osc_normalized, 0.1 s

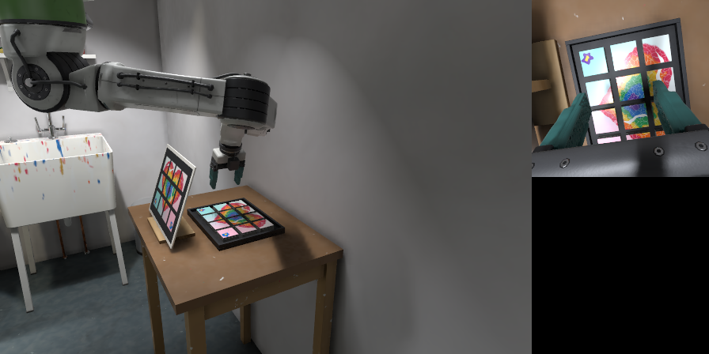R 794 -35 141, 15 30 -94, 90 -45 0, 76. Base. Camera -35 -734 525, 79 52 -32, 55 -84 1

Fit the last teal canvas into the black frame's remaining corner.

[0.010, -0.045, 0.034, 0.004, -0.004, 0.000, -0.99, 0.000, 0.000, 0.000]
